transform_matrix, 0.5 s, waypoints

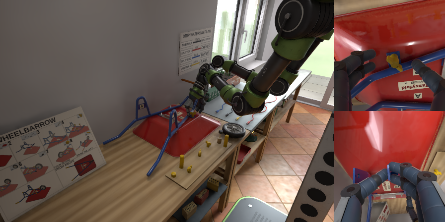R 605 -88 176, 0 37 -93, -100 0 0, 0, tips 0 -7 144, 12 7 146, -12 7 146. L 537 45 134, 0 0 -100, 25 97 0, 59, tips 0 46 145, 12 -30 147, -12 -30 147. Base. Camera -59 967 730, 58 -66 -48, -75 -66 1
right matrix: 0.004 -1.000 -0.003 0.605 -0.928 -0.005 0.372 -0.088 -0.372 0.002 -0.928 0.176; gripper: 0.000; thumb: 0.000 -0.007 0.144; index: 0.012 0.007 0.146; middle: -0.012 0.007 0.146
left matrix: -0.969 0.248 0.001 0.537 0.248 0.969 -0.004 0.045 -0.002 -0.004 -1.000 0.134; gripper: 0.059; thumb: 0.000 0.046 0.145; index: 0.012 -0.030 0.147; middle: -0.012 -0.030 0.147
base: 0.000 0.000 0.000

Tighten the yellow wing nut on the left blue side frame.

right matrix: 0.003 -1.000 -0.002 0.605 -0.928 -0.004 0.372 -0.087 -0.372 0.001 -0.928 0.177; thumb: 0.000 0.019 0.129; index: 0.012 -0.017 0.133; middle: -0.012 -0.019 0.130
left matrix: -0.999 0.038 0.000 0.543 0.038 0.999 0.001 0.053 0.000 0.001 -1.000 0.135; gripper: 0.049; thumb: 0.000 0.045 0.146; index: 0.012 -0.019 0.147; middle: -0.012 -0.021 0.147
